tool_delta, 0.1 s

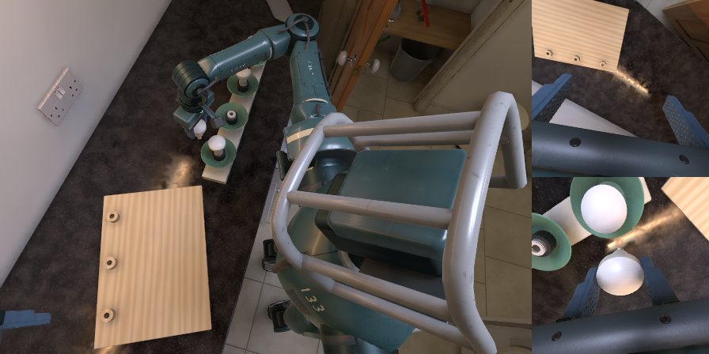R -146 723 452, -8 100 5, -49 0 -87, 49. L -211 357 -79, 0 100 0, 13 0 -99, 110. Base. Camera 903, 6 92 39, 100 -7 0

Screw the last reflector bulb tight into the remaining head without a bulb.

R503437501501500505497 L500500500 B500500500
